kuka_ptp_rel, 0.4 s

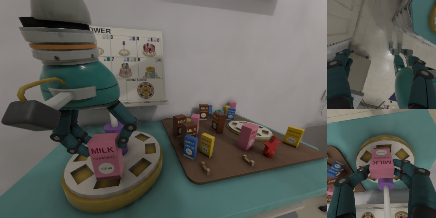R joints 112 44 -95 120 84 -78 37, 394 -64 137, 23 -13 -97, 45 89 -1, 42, tips 0 -29 145, 12 30 147, -12 30 146. L joints 93 103 -52 126 -60 101 -38, 312 326 322, 0 0 -100, 0 -100 0, 126, tips 0 75 145, 12 -74 147, -12 -74 147. Torso joints 469. Base. Head -35 18. Camera 184 -53 263, 78 -54 -31, -57 -82 0

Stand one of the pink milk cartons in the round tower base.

R: PTP_REL {A1 -0.38, A2 -1.43, A3 -0.11, A4 -0.91, A5 -0.67, A6 0.21, A7 -0.05}
R: GRIP(26.8)
L: PTP_REL {A1 -0.08, A2 0.09, A3 -0.05, A4 -0.06, A5 -0.04, A6 -0.06, A7 -0.18}
